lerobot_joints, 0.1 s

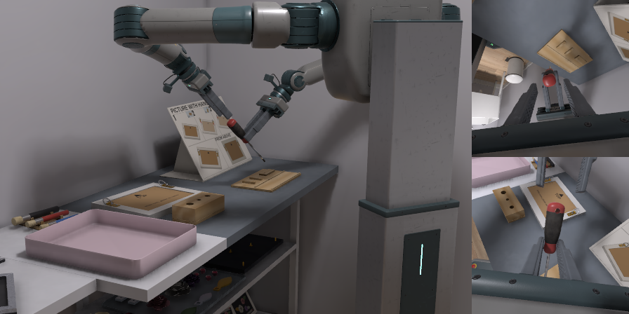R joints 80 15 -107 102 76 -28 1, 517 184 195, 0 71 -71, 100 0 -1, 27. L joints 92 69 -108 111 -56 51 -67, 518 265 278, 0 -67 -75, 100 0 0, 56. Torso joints 873. Base. Camera -1403 1071 580, 89 -40 -21, -40 -91 0
{"right_j1.pos": 80.3, "right_j2.pos": 14.9, "right_j3.pos": -107.5, "right_j4.pos": 101.8, "right_j5.pos": 75.7, "right_j6.pos": -27.6, "right_j7.pos": 0.7, "right_grip.pos": 21, "left_j1.pos": 92.4, "left_j2.pos": 69.2, "left_j3.pos": -108.4, "left_j4.pos": 111.1, "left_j5.pos": -56.1, "left_j6.pos": 50.6, "left_j7.pos": -66.6, "left_grip.pos": 44, "t1.pos": 873.0, "forward.pos": 0.0, "left.pos": 0.0, "turn_left.pos": 0.0}

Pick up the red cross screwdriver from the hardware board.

{"right_j1.pos": 80.3, "right_j2.pos": 15.0, "right_j3.pos": -107.5, "right_j4.pos": 101.8, "right_j5.pos": 75.8, "right_j6.pos": -27.6, "right_j7.pos": 0.6, "right_grip.pos": 0, "left_j1.pos": 91.7, "left_j2.pos": 68.4, "left_j3.pos": -108.6, "left_j4.pos": 111.3, "left_j5.pos": -56.8, "left_j6.pos": 49.2, "left_j7.pos": -66.0, "left_grip.pos": 44, "t1.pos": 873.0, "forward.pos": 0.1, "left.pos": -0.1, "turn_left.pos": 0.0}
